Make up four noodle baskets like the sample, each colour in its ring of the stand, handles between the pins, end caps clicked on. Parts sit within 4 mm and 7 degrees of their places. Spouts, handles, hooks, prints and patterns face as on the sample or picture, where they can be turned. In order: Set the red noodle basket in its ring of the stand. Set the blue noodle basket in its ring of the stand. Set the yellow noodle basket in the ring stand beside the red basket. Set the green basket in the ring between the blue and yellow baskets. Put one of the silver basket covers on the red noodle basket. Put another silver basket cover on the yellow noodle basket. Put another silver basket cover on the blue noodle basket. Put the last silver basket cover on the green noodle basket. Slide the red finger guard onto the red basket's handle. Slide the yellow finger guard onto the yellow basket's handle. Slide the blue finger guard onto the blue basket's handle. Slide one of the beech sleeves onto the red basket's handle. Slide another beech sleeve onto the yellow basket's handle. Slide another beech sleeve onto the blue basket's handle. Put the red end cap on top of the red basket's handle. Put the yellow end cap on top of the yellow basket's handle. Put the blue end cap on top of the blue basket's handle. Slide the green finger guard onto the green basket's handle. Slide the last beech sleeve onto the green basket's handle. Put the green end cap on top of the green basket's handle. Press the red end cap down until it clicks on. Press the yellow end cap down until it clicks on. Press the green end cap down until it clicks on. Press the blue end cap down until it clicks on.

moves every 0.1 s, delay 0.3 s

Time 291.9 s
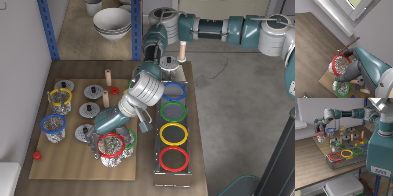C547 R480708401499600500400499493080t515501625i524596626m506596625r490542556l478542551e516667486

R553504512501530498500e494482481
R550509509501528498500e493463478
R547513508501526498500
R544515506501525498500
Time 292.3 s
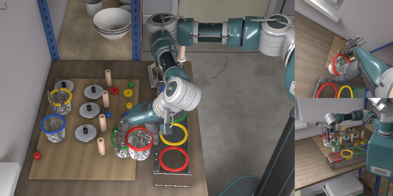C547 R499707405499600499405500530080t515501625i524596626m506596625r490542556l478542551e515668481

R539516504501523498500e499478470
R528513501501517499500e499483478
R518508500501510499500e500491485
R509504500
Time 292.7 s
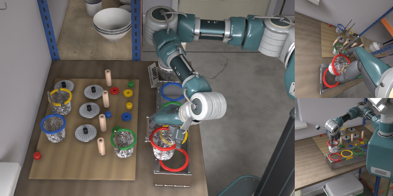C547 R518713408499600499423500564080t515501625i524596626m506596625r490542556l478542551e513654468

hold
R502500500
hold
hold
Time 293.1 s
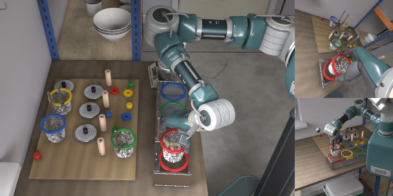C547 R522716408500600500429500571080t515501625i524596626m506596625r490542556l478542551e513652464

hold
hold
R502500500
hold
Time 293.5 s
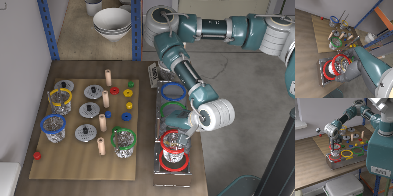C547 R522716408500600500429500571080t515501625i524596626m506596625r490542556l478542551e513652464

hold
R501501499
R502509499501501500500e500498496
R503519499e500496493
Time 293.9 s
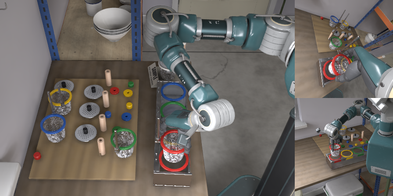C547 R522716408500600500429500571080t515501625i524596626m506596625r490542556l478542551e513652464

R503527499501501500500e501494488
R503531500e501499488
R502531500
R502529500
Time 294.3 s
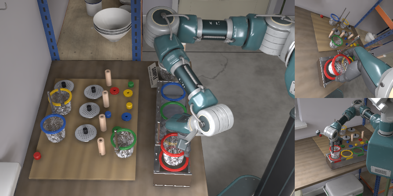C547 R523723408500600501430500571080t515501625i524596626m506596625r490542556l478542551e513651461

R501521500
R501513500
hold
R502501500t499520500i499493501m501488500r500501499
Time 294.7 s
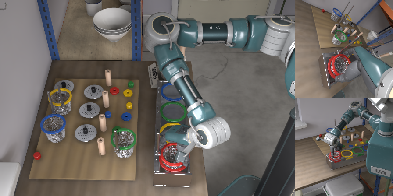C547 R523734408501600501430500572080t515501625i524596626m506596625r490542556l478542551e513655458

hold
hold
R502500500t500515500i499495501m500490500
R502501500t500505500i500498500m500497500
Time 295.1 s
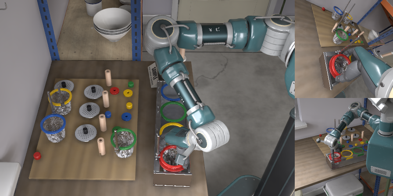C547 R523736408500600501430500572080t515501625i524597626m507596625r490543556l478542550e513655458

Rt500499500i500501500m500501500
R501502500t500499500i500501500m500501500
R501501500t500499500i500502500m500502500
R501500500t500498501i500502500m500502500
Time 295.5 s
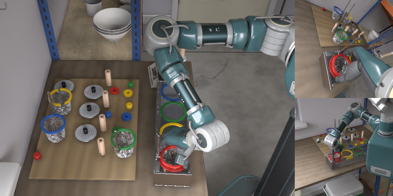C547 R523736408500600501430499572082t515500625i524597626m507597625r490543555l478542550e513656458

Ri500502500
R501497500i500502500
R502487500t500498499
R501474501t500495499i500505499r500497510l501497508
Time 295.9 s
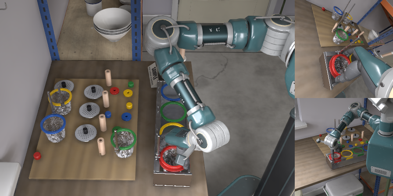C547 R523736408500600501430499572085t515499626i524599626m507600625r490543555l478542550e513656458

R494461506501498500500t501500500i500502499m500498500e501475516
R486456514501495500500t500496499m500501500r500499504l500499504e504463525
R473464523501490499500i500499500r500500502l500500502e506467541
R463476530502487498500t500497499r500500502l500500502
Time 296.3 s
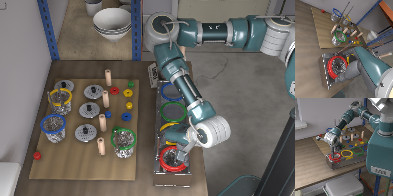C547 R522727408500600501429499571091t515495625i524602625m507599625r490540563l479539557e513651461

R455487534502485498500r500500502
R452492532502484499500r500500501
R451494530502483499500
R449494527503483499500
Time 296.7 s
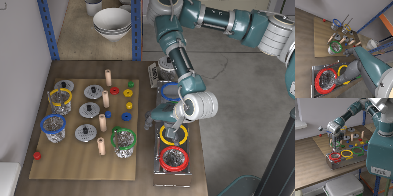C547 R508716420503600503419500559093t515493624i524601625m507600625r490540565l478539559e516642480

R448493525503483500500
R447493523503483500500
R445493521502483500500
R444494518502482500500e507504514
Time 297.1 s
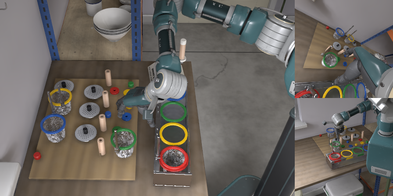C547 R490714430504600507409501541093t515493624i524601625m507601625r490540566l478539559e520645495

R443494515502482500500e504499507
R443493512502483501500
R443493510502483501500
R442493507503483501500
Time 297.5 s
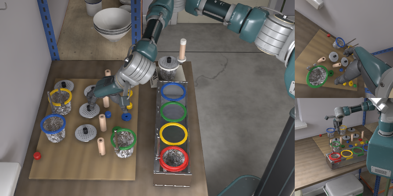C547 R467712439503599511402501518093t515493624i524601625m507601625r490540566l478539559e524648505

R442494504503483501500
R442494501502484501500
R447494499501485502500
R454494498501487502500
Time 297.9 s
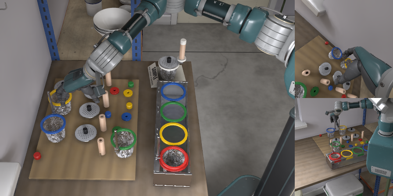C547 R441709445500599516400501492093t515493624i524601625m507601625r490540566l478539559e522647500

R469496497501491502500
R482497496500494501500
Re496501488
R500499498
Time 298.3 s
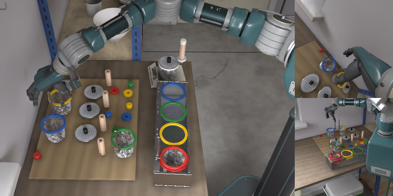C547 R422707446496598518403501474093t515493624i524601625m507601625r490540566l478539559e517648489

hold
hold
hold
R502508499501501501500t500497500i500503500m500503500
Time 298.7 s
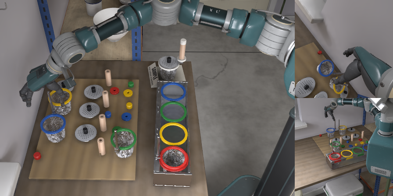C547 R420707445495598518404500472093t515493624i524601625m507601625r490540566l478539559e516647486

R503519499502502501500
R503533499
R502541500
R502546500e496519489
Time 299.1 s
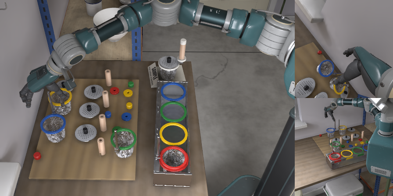C547 R420711445495598519404500473096t515490624i524603625m507603625r490540566l478539559e516649486

R502546500e496520487
R503541499e497517487
R503534500
R503521499
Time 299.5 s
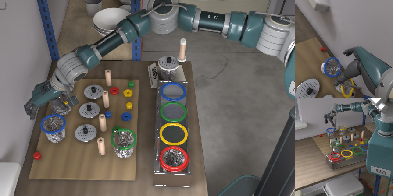C547 R419728445495598520404500473096t515490623i524604625m507603625r490540566l478539559e515655482

R503513501
R502504500
hold
hold
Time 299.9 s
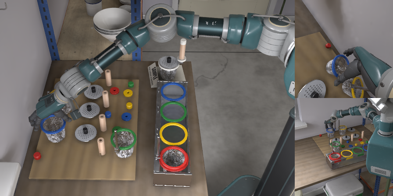C547 R420739445495598520404500473096t515490623i524604625m507603625r490540566l478539559e514660479

hold
hold
R503499500
Rt500504501i500496501m500498500
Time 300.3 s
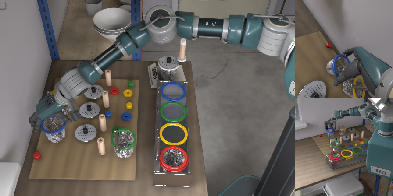C547 R420739445495598520404500473096t515490623i524604625m507603625r490540566l478539559e514660479

Rt500510501i500490501m500492500
Rt500513501i500487500m500488500
Rt500503501i500490499m500488500
Ri500502500m499500500
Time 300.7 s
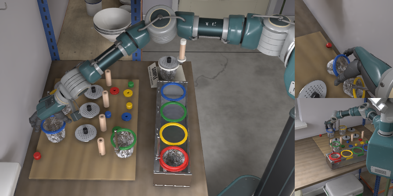C547 R420740445495598520404500473091t515493624i524598626m507600625r490540566l478539559e514660479

Rt500510502i500501501m499499500r500501498l501500498
Rt500522503i499496502m500496500r500500497
Ri499492502m500492500r500500497l501501497
R503497500t500518501i499489501m500488500r500500497
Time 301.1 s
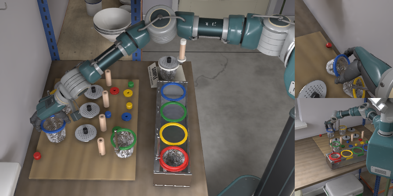C547 R420740445495598520404500473084t515497625i524596626m506596625r490540565l479539559e514660479

R503490500t500516501i499488501r500500497l500500498
R506481499500499501500r500500497l500500498
R518472495500495501500t500518501r500500497l500500498
R532469492500491500500
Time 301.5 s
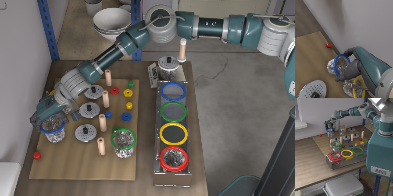C547 R420739445495598520404500473081t515500626i524595626m506596626r490540561l479540556e514660480

R544468492500487500500i500491501r500501497l500501498
R551469493500485500500
R554471497500483500500
R556473501499482499500t499518501i499491501r499501499l500501499
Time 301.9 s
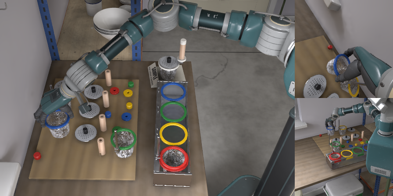C547 R427729442492598519406499465080t515499626i524594626m506595626r490540559l479540554e516654488

R556478507500481499500
R556481512500481499500
R555484517500480499500r500502499l500500499
R554486522500479499500
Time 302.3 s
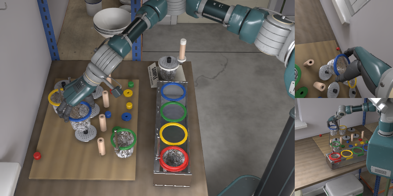C547 R451717442487598516419499442080t514500626i524594626m506595626r490542557l478542552e528653512

R553488526500479499500
R551490529500480499500e545530534
R550492531500480499500
R549494532500479499500
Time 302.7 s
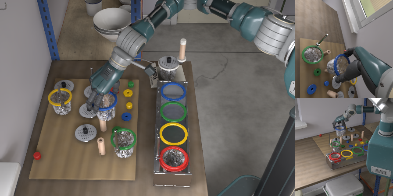C547 R469712448484598512435499424080t514500626i524594626m506595626r490543556l478542551e539658525

R549496534500479499500
R549497534500480499500e551528517
R549500534500480499500e551526513
R548503533501479499500t501517501i498491501m501489499e549523509
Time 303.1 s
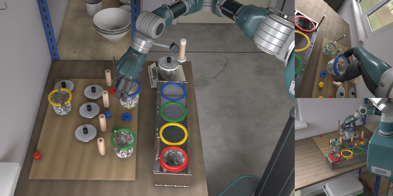C547 R488709460482598508458499409080t514500626i524594626m506595626r490543556l478542551e558670538

R548509532501479499500e548518506
R548512530500480499500e548516503
R545515526500482499500e545513501
R539513520500484499500e536509499
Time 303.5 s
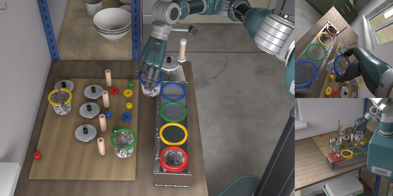C547 R510710475480598502488500401080t514499625i523594626m507595626r490543556l478542551e583682544

R528510513500489499500
R516506507500493499500
R507503502
hold
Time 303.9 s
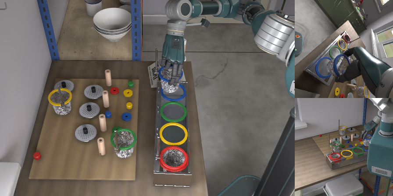C547 R525715483480598498509499400080t515499625i523594626m507595626r490543556l478542551e599687543

hold
hold
hold
hold
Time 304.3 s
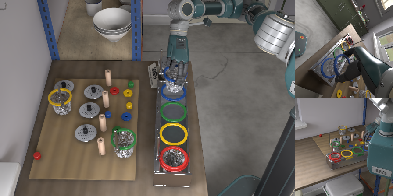C547 R527716484481598497512499401080t515499625i523594626m507595626r490543556l478542551e600687543

hold
R499500499
hold
hold
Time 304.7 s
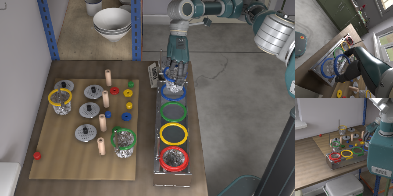C547 R527716484481598497512499401080t515499625i523594626m507595626r490543556l478542551e600686543

hold
R500508498500501501500
R500518498500501502500
R500527498500501502500e509496501
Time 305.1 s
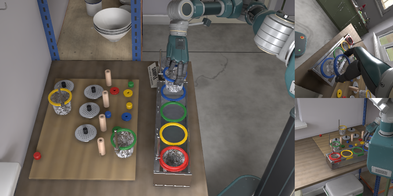C547 R527716484481598497512499401080t515499625i523594626m507595626r490543556l478542551e600686543

R500531499e507485505
R501531499e502480506
R501528499e499481506
R500520498e498486505
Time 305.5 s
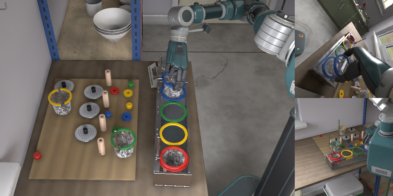C547 R527726484479598497511500401080t515499625i523594626m507595626r490543556l478542551e603684544

R500512498t499517501i500491501m500490500e497491503
Re498497501
hold
hold
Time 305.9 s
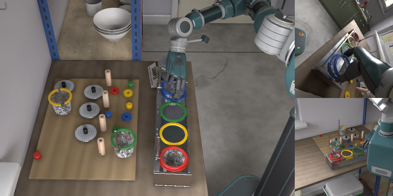C547 R527735484479598498511500401080t515499625i523594626m507595626r490543556l478542551e602678546

hold
R500501499t500513501i499493501m500492500e498496501
Rt500504500i500498500m500497500e496491502
R501502499t500499500i500501500m500501500e497489503
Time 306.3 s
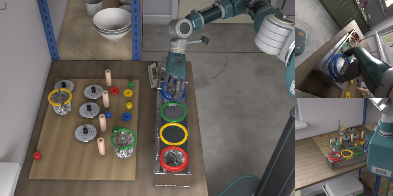C547 R527735484479598498511500401080t514499625i524594626m507595626r490543556l478542551e602678546

R501501499500501500500i500502500e498491502
Rt500499500i500502500m500502500e498494501
R500498498m500502500
Ri500501500
